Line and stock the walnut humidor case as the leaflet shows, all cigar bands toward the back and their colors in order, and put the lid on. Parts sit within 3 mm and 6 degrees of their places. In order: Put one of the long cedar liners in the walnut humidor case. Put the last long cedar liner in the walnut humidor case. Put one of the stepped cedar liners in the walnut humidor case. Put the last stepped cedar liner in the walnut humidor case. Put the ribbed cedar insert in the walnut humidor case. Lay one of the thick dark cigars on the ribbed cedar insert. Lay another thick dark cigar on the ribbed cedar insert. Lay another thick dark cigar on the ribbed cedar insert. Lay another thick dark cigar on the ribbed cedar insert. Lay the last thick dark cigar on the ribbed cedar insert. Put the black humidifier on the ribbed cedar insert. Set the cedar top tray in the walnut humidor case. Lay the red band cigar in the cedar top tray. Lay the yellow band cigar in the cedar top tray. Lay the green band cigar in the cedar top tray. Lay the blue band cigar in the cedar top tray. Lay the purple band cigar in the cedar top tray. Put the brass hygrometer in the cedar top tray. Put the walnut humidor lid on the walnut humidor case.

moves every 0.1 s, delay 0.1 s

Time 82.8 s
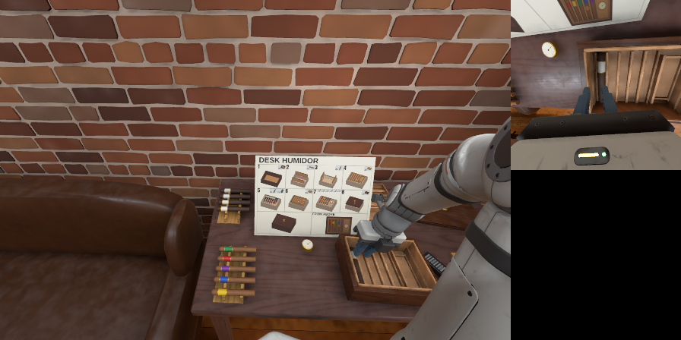C540 R575652333486599502599514499022e558523277

R455501517505481494500
R451501518505479493500
R450501519505478493500
R449501519505478493500
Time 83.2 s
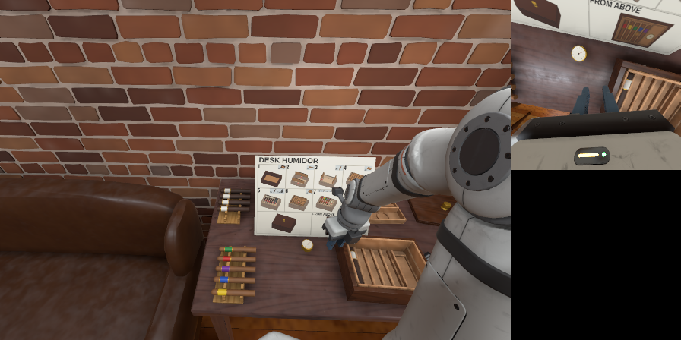C540 R556652341496600505596503529025e550522277

R449502519506478493500
R449502520506478494500
R449501521505478494500
R449501521505477493500
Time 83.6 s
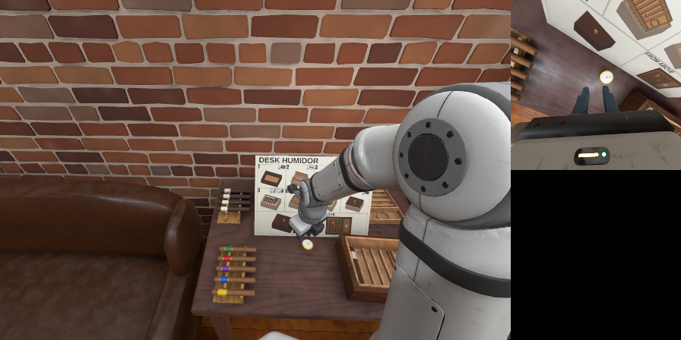C540 R534652349503599513581490558025e541523281

R448501520506477493500
R448501520506478493500
R449501520505478493500
R449501521505478494500
